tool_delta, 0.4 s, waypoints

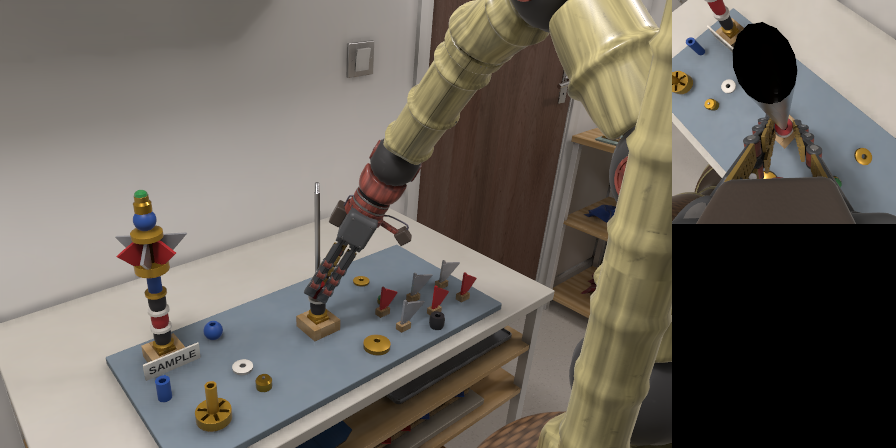R -22 575 908, -44 90 6, 13 -1 99, 29. Base. Camera 1471, 0 44 90, 100 -1 0

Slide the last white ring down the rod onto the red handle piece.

R500500500500500500509 B500500500
